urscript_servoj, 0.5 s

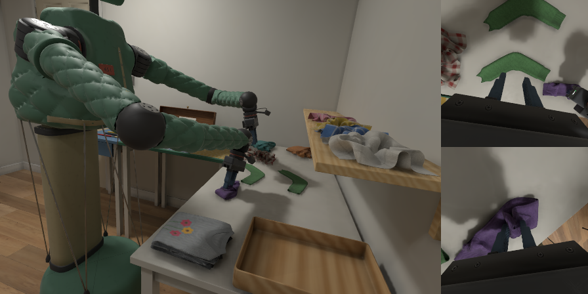R joints 68 17 -93 90 -110 101 96, 700 35 809, -12 -33 -94, -32 -88 34, 24. L joints 58 58 -66 114 -119 84 53, 744 314 954, 26 0 -97, 0 -100 0, 36. Torso joints 753. Base. Camera 931 -849 1213, -29 92 -25, 94 32 8
servoj([1.1880, 0.3007, -1.6256, 1.5790, -1.9192, 1.7573, 1.6671]) # right
rq_move(199) # right
servoj([1.0063, 1.0107, -1.1515, 1.9933, -2.0827, 1.4608, 0.9204]) # left
rq_move(171) # left
set_torso([0.753])
set_base([0.000, 0.000, 0.0000])

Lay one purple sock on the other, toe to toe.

servoj([1.1999, 0.3301, -1.5899, 1.6315, -1.9101, 1.7336, 1.6736]) # right
set_base([0.000, 0.000, 0.0001])
